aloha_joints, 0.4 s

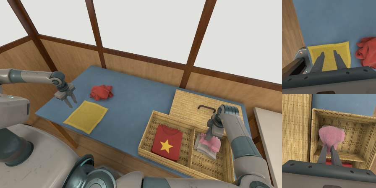R joints 103 75 -110 86 -86 82 -79, 550 -617 903, 1 0 -100, -100 0 -1, 17. L joints 99 69 -109 130 86 -80 -29, 448 354 883, 0 0 -100, 100 0 0, 40. Torso joints 667. Base. Camera 63 -366 1658, 64 26 -72, 38 -93 1
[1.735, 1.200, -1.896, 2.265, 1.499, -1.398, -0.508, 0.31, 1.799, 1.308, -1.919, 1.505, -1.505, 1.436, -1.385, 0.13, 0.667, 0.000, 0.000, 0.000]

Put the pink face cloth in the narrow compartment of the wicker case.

[1.735, 1.200, -1.896, 2.266, 1.499, -1.398, -0.508, 0.31, 1.815, 1.379, -1.908, 1.589, -1.523, 1.471, -1.367, 0.07, 0.667, 0.000, 0.000, 0.000]
